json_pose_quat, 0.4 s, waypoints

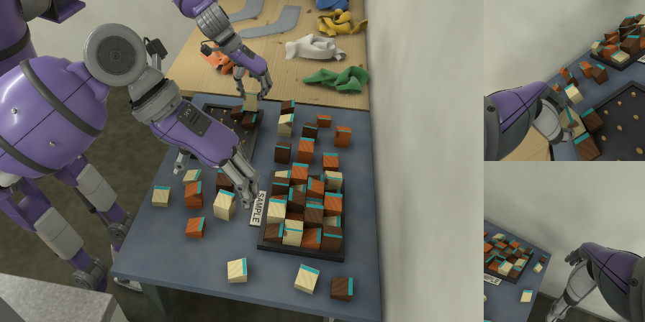R 562 -166 309, 0 0 -100, 100 0 0, 96, tips 15 -12 123, 21 106 124, 4 106 125, -13 107 122. L 452 344 96, 0 0 -100, -99 -12 0, 33, tips 15 -22 124, 24 -70 125, 6 -70 125, -10 -43 56. Base. Camera 732 -508 730, -24 66 -71, 94 34 -1
{"right": {"position": [0.562, -0.166, 0.309], "rotation": [0.001, 0.707, 0.707, 0.000], "gripper": 0.096, "thumb": [0.015, -0.012, 0.123], "index": [0.021, 0.106, 0.124], "middle": [0.004, 0.106, 0.125], "ring": [-0.013, 0.107, 0.122]}, "left": {"position": [0.452, 0.344, 0.096], "rotation": [0.001, -0.748, 0.663, -0.001], "gripper": 0.033, "thumb": [0.015, -0.022, 0.124], "index": [0.024, -0.070, 0.125], "middle": [0.006, -0.070, 0.125], "ring": [-0.010, -0.043, 0.056]}, "base": [0.000, 0.000, 0.000]}

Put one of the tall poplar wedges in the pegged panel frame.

{"left": {"position": [0.452, 0.344, 0.087], "rotation": [0.003, -0.751, 0.660, 0.003], "gripper": 0.018, "thumb": [0.017, -0.044, 0.118], "index": [0.023, -0.060, 0.123], "middle": [0.006, -0.059, 0.122], "ring": [-0.010, -0.042, 0.056]}}
